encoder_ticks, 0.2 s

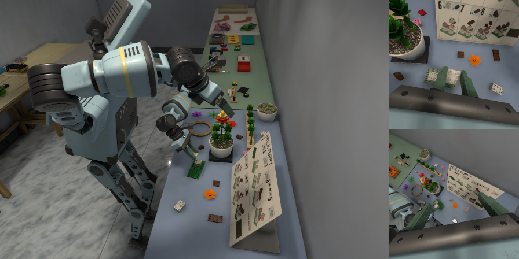R joints -13 142 35 88 -31 57 -24, 526 -245 1330, 40 41 -82, 71 -70 0, 110. L joints 82 5 -99 107 -151 90 96, 412 -70 926, 61 -10 -79, -16 -99 0, 31. Torso joints 501. Base. Camera 570 -888 1753, -14 76 -63, 99 16 -3
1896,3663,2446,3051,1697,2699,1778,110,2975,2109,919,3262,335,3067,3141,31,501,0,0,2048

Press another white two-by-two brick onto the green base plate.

1895,3663,2446,3050,1697,2699,1777,110,2927,2106,872,3208,276,3011,3156,0,502,0,0,2048
